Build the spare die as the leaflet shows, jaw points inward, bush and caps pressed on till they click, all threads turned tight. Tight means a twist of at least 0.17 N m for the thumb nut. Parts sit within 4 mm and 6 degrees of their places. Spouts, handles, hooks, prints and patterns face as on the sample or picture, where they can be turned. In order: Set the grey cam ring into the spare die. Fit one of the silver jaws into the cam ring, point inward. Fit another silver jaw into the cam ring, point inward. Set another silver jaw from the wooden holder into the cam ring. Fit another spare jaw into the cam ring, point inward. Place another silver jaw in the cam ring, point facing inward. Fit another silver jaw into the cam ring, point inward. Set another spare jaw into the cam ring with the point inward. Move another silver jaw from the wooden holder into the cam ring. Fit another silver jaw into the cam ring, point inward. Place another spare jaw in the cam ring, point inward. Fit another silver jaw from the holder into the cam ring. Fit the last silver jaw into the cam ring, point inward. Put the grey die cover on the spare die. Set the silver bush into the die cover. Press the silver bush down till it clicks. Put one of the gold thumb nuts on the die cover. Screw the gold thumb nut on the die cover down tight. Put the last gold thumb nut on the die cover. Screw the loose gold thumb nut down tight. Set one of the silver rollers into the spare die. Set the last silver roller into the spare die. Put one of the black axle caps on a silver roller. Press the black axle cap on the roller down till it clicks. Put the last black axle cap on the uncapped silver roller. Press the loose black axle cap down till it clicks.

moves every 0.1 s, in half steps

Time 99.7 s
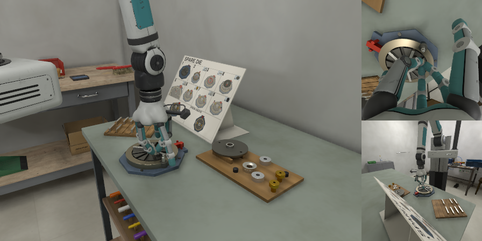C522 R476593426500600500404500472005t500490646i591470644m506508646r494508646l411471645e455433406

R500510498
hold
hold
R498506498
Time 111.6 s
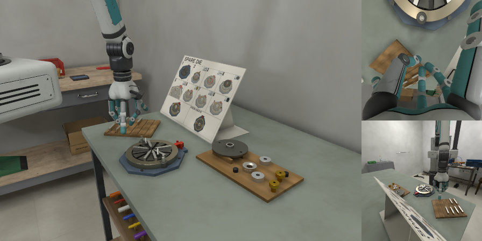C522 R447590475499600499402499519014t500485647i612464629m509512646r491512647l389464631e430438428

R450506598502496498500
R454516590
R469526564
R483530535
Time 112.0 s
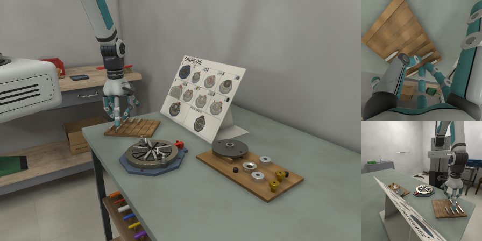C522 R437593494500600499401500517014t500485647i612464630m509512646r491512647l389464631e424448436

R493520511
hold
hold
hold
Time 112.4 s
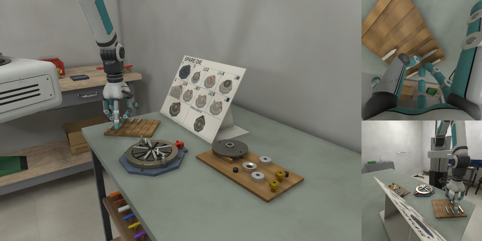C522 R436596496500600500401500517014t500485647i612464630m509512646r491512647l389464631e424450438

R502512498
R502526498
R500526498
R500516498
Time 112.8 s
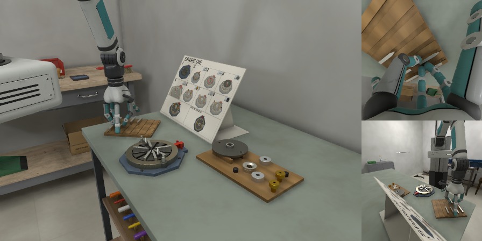C522 R436600496500600500401500517014t500485647i612464630m509512646r491512647l389464631e424454440

hold
hold
hold
R500498496t500504500m498497500r502496500l498499498
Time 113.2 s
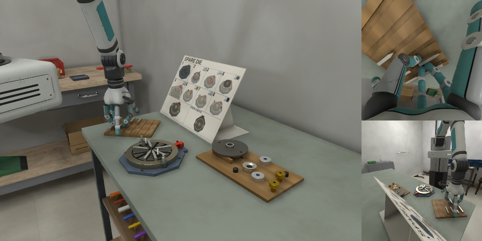C522 R436601496500600500401500517014t500485647i612464630m509512646r491512647l389464631e424454440

Rt500506500m497496500r503495500
hold
Rt500504499m497496500r504495499
Rt500504497m498497498r503496497
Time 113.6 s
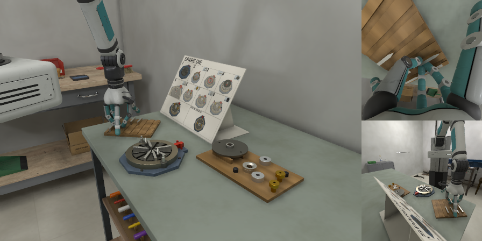C522 R436601496500600500401500517007t500489648i612464630m507509648r493509648l388463630e424454440

Rt500509494i497501503m495494495r505493494l502501501
Rt500514491i494502505m493491492r508490492l505502504
Rm493491493l508502506
R500488498i494502505l506502505
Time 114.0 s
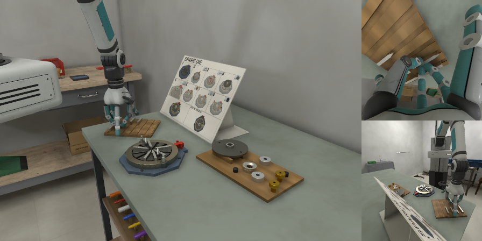C522 R436601496500600500401500517005t500490646i607465634m506509646r494509647l397466638e424454440

R502472496i494502505r507490493l504501503
R507452485500496500500i494502505
R517432467500488500500i494502504l501500500
R529432446500474500500i494502504
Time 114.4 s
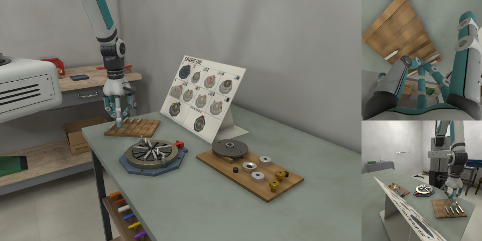C522 R439590492500600500401500510005t500490646i600468639m506509646r494508647l402468641e424446435

R542452425500454500500i494502504l499500499
R550474412500440500500i494502504
R554488404500434500500
R554498402500432500500
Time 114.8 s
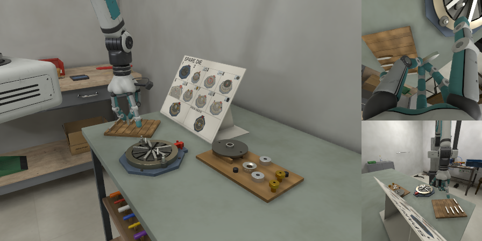C522 R449585473499600501406500466005t500490646i594470643m506509646r494508647l405469643e430435425

R552500402498430500500
R552506404498438498500
R552516408500450498500
R540530425500466500500
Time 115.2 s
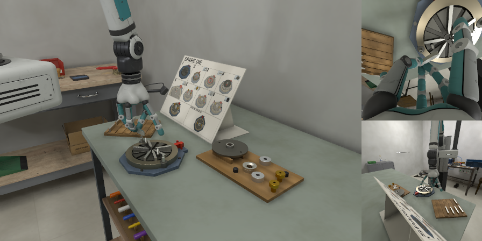C522 R459587455500600500426500433005t500490646i594470644m506509646r494508647l405469643e439432418

R524540454
R512534479
R503516492
hold
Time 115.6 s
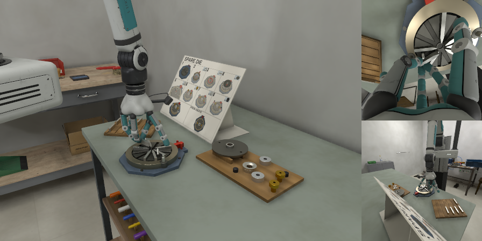C522 R462594449499600500430500428005t500490646i594470644m506509646r494508647l405469643e444436419

hold
hold
R502506496500498500500
R502516496
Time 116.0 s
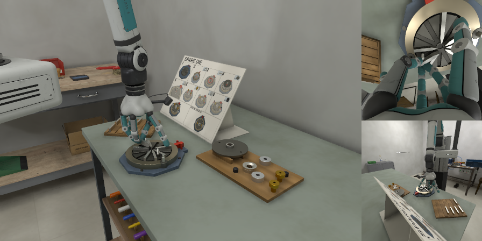C522 R462595448500600500431500428005t500490646i594470644m506509646r494508647l405469643e444436419

R502518496
R502514498
hold
hold
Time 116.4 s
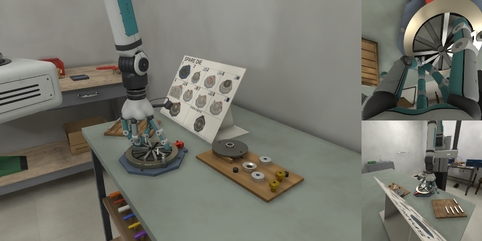C522 R463598448500600500431500428005t500490646i594470644m506509646r494508647l405469643e445439421

hold
Rt500507497m496495497r504495497l498499499
Rt500501500m500499500r500499500l499500500
Rt500499500m500501500r500501500
Rm500501499
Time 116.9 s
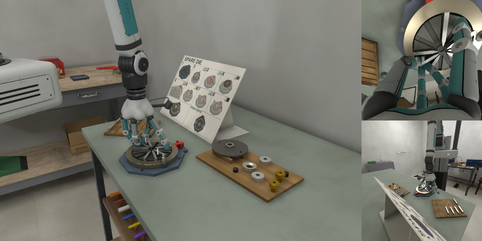C522 R463598448500600500431500428007t500489647i594470644m507510647r493509647l405469643e445439421

R500500498t500499499m500501499r499501499
Rt500499499i501500499m501501499r499501499l498499499
Rt500497500i503499498m501501500r498502500l496498497
Rt500497500
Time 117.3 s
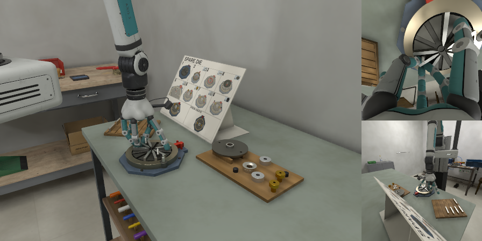C522 R463598448500600500431500428010t500487646i594470643m508510646r492511646l404469643e445439421

Rt500497500m501501501l497499498
Rt500497500m501502501l499500500
R500490500t500498500m502502501l499500500
R500476504t500500501
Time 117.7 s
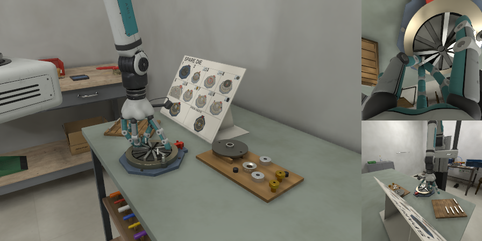C522 R463597449500600500431500428014t500484646i596469642m508511646r491512647l401468641e445438421

R496464526500504500500t500501500i506498496m501501500l495499497
R491460561500514500500i511496492l492498494
R486468591500530500500i512496492l493498495
R483482607500550500500i511496491l490496492
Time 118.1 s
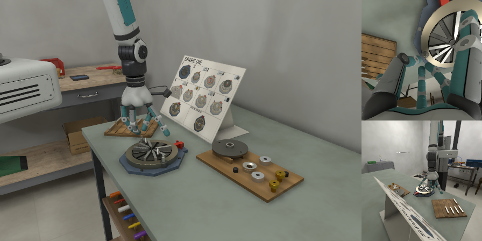C522 R461590461500600500423500436014t500485646i605466636m509512646r491512647l397467638e440436422

R483494611500560500500
R485498611502564500500i504499496
R485498611502566500500
R483498611502564500500l496499496
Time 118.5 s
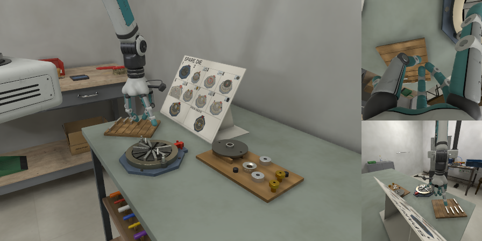C522 R458590486500600500402500479014t500485646i609465632m509512646r491512647l391464633e435444431

R483502609500558500500i502499498
R485510607500550500500
R489520587502534500500l497499498
R491530555502516500500i504499496
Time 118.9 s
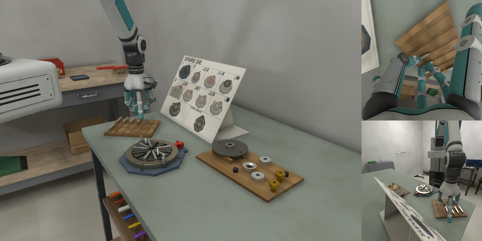C522 R455591507500600499401500513014t500485646i609465633m509512646r491512647l391465633e432458440

R496526526l496499496
R499512506
Ri502499498
hold
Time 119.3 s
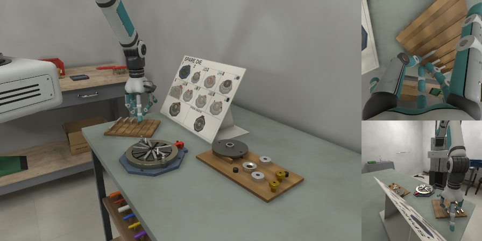C522 R454596513500600499401500517014t500485646i610465632m509512646r491512647l387463629e432463442

R500498498
R500506498i504499496
R500520498502502500500
R500526496
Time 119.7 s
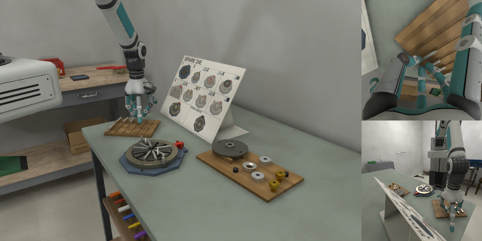C522 R454598513500600500401500517014t500485646i610464632m509512646r491512647l387463629e432464442

R502520496
R502510498
R500504498
hold
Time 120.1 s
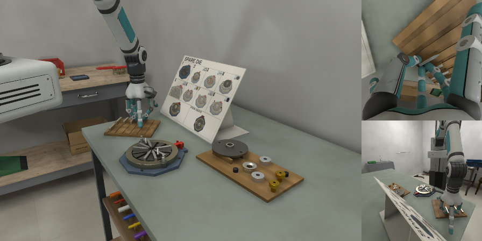C522 R454602513500600500402500517014t500485646i610465632m509512646r491512647l387463629e432467443

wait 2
Rt500503500i503499497m498498500r503497499
Rt500504500m497497500r503496499
Rt500504500m497496500r503496500
Rt500505500m497496500r503496500
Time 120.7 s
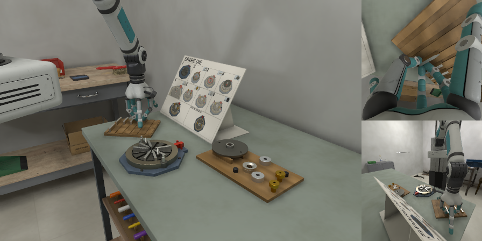C522 R454602513500600500402500517009t500488646i610465632m508511647r493510646l387463629e432467443

Rt500499500m497496500r500501500
R500498496t500501499m499499499r501498499
Rt500506496i502499498m496495496r504495496l503501502
Rt500512493i499500501m494493494r507491494l506502505
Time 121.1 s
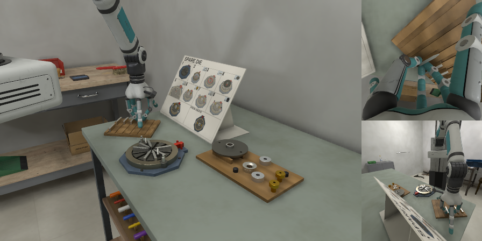C522 R454602513500600500402500517007t500488647i610465632m507509647r493509647l387464629e432467443

Rt500514492i495501504m493491493r508490493l506502505
Ri494502505l506502505
R500486496i493502505l506502505
R498470496i494502504r507490493l506502505
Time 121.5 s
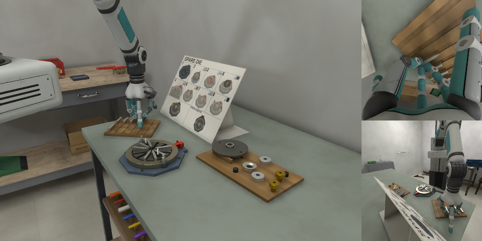C522 R454601512500600500402500517005t500490646i605466636m506508646r494508646l394466634e432466443

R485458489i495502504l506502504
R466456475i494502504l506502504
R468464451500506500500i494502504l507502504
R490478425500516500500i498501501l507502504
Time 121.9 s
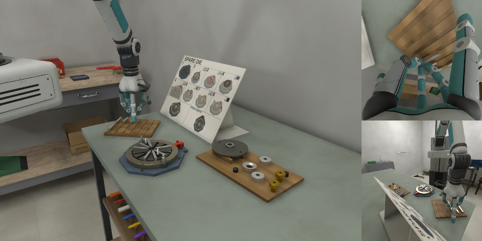C522 R448593507500600501402500519005t500490646i597468642m506508646r494508646l401468640e429455439

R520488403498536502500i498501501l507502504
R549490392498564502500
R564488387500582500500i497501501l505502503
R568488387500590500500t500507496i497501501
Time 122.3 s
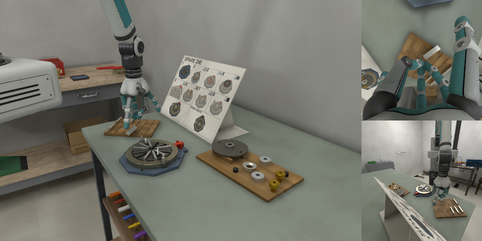C522 R457590485500600501419500558000t500495643i595469643m506505645r494505645l408470644e435444430

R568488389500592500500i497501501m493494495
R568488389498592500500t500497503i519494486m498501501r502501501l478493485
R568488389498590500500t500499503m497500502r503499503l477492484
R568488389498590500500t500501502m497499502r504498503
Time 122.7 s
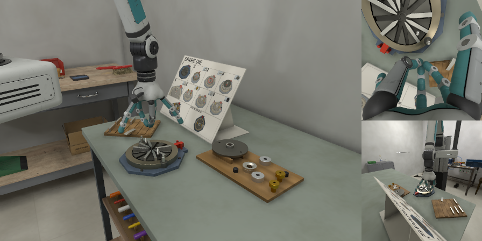C522 R471588461500600501475499597001t500493646i605466635m507507647r493506647l395466636e444436419

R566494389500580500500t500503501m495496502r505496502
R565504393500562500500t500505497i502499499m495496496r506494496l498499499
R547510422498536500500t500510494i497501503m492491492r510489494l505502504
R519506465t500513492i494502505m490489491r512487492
